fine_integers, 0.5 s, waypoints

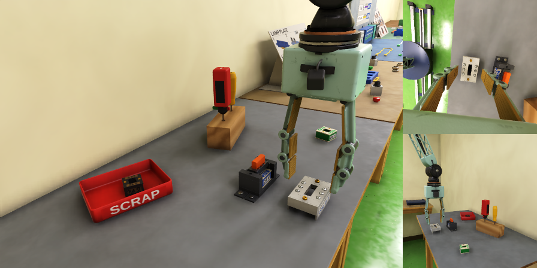R 727 171 78, 0 0 -100, 100 1 0, 78. Base. Camera 576 678 393, 59 -70 -41, -78 -63 -6
72715,17100,7787,22142,22262,55,7785,0,0,0

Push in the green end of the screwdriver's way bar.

72629,17050,4332,22142,22263,56,7786,6,-21,2
